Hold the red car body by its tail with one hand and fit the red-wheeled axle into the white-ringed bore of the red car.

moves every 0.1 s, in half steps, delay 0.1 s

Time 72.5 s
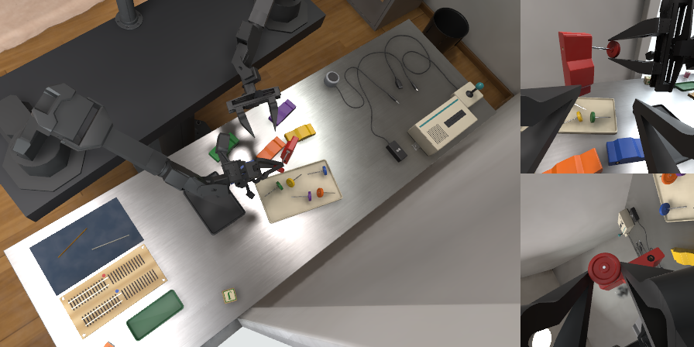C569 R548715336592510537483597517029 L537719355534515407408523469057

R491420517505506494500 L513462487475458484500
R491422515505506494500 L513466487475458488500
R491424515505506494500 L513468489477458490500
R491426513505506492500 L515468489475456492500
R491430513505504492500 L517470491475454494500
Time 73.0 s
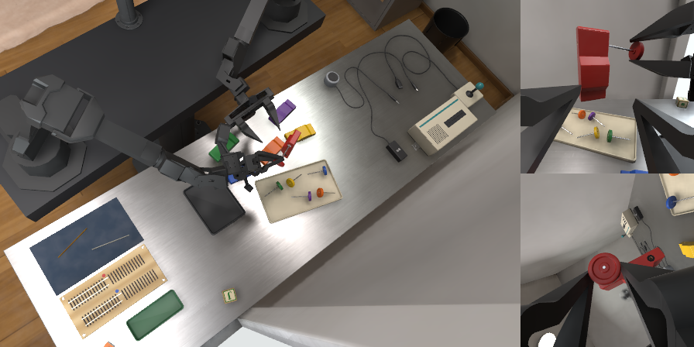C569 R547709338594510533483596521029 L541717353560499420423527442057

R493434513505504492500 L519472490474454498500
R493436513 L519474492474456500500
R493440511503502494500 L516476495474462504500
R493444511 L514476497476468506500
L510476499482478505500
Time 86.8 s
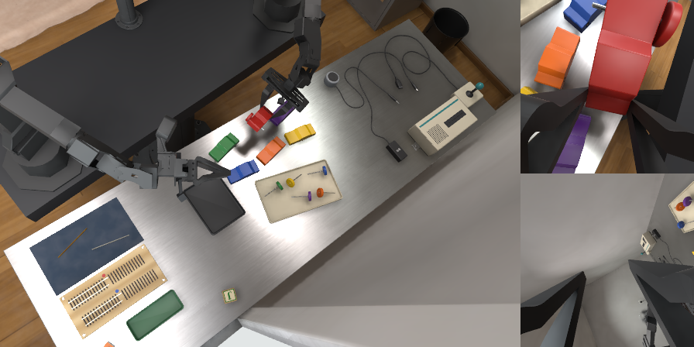C569 R513685317599509507490596526047 L543741384463590476425486565040

L494512499516540477500
L496512498516540475500
L500510496514538473500
L500510494514536471500
L497506492512532473500
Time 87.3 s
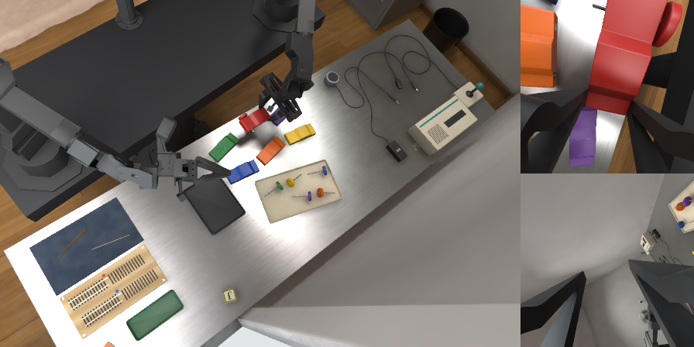C569 R513685317599509507490596526047 L543747386474597498442486581040

L497502492508528475500
hold
L497488490
L497484488496504496500
L497482488
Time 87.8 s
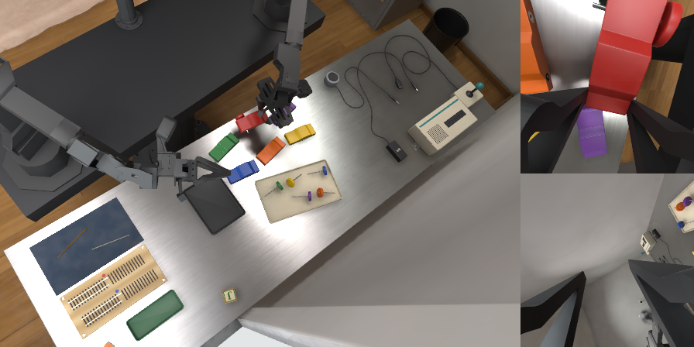C569 R513685317599509507490596526047 L543751387489599510454486588040

hold
hold
L497490492
L503502494494502499500
L510518495494504499500
L514532499494504497500
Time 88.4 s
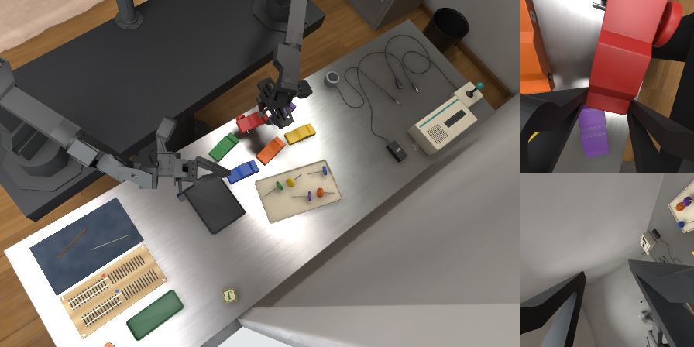C569 R513685317599509507490596526047 L544752386490599509454487588040

L514536499
L514534499496502498500
L510526497
L508520497
L506512496
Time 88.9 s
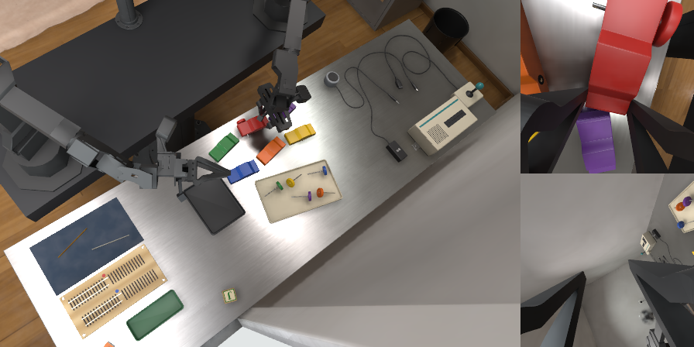C569 R513685317599509507490596526047 L545760387492599508456489589040

L506508496
hold
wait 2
L506490496
L506484496496500500519
hold
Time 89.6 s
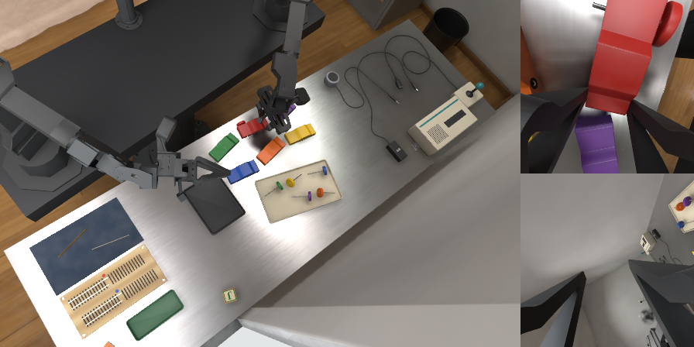C569 R513685317599509507490596526047 L545762387492599508456489589040

hold
hold
L505480494
L505464490494500500500
L505444486492498501500
L506418481490498501500
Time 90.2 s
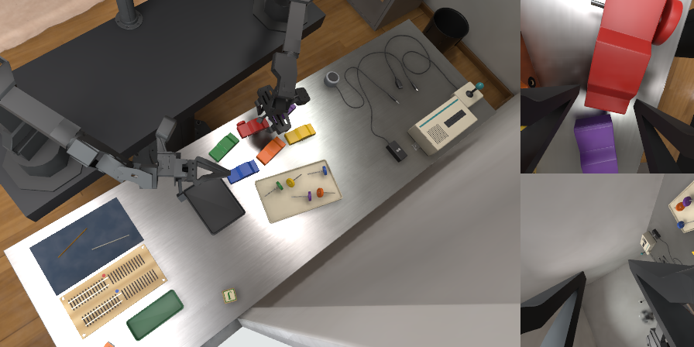C569 R513685317599509507490596526047 L545762387492599509456488589059

L508392477486498501500
L511378487482498503500
L516378505478498506500
L527384532471498510500
L535396561465500515500
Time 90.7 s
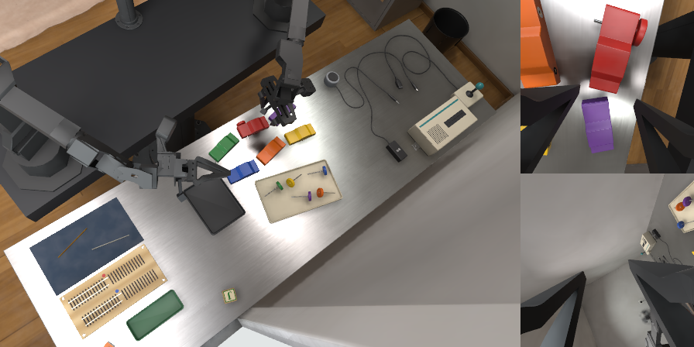C569 R513685317599509507490596526047 L547749388491599504456492590059

L543404581459500519500
L548408588455500520500
L546414591455498520500
L541422587457498520500
L532436570465498515500
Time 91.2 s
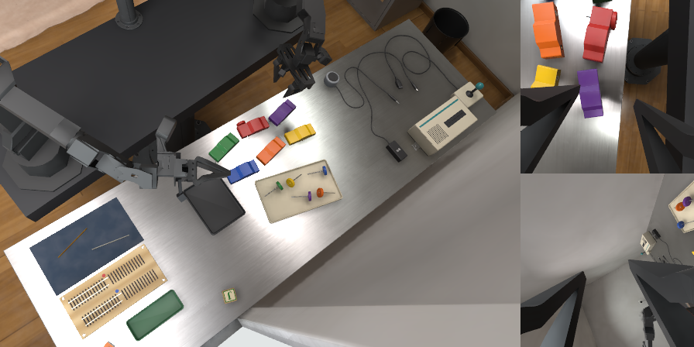C569 R513685317599509507490596526047 L554734404479596481458508590059

L524452548475496512500
L512466527
L505476512488498503500
hold
hold
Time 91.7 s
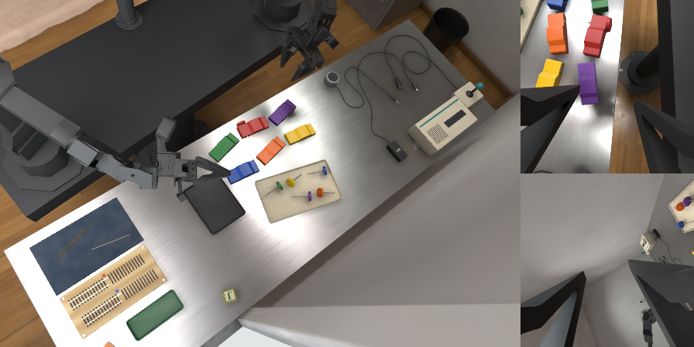C569 R513685317599509507490596526047 L558729412473592470456516588059

L502484498494500500500
hold
hold
hold
hold
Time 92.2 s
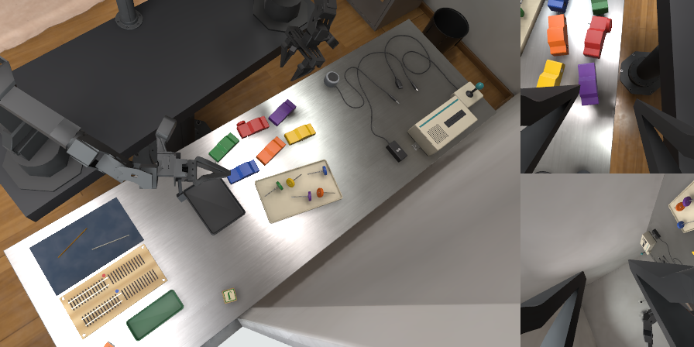C569 R513685317599509507490596526047 L558729412473591470456516588059

hold
hold
hold
hold
hold
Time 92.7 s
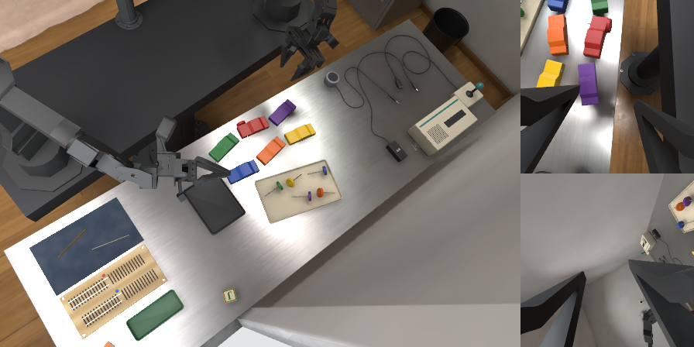C569 R513685317599509507490596526047 L558729412473591470456516588059

done
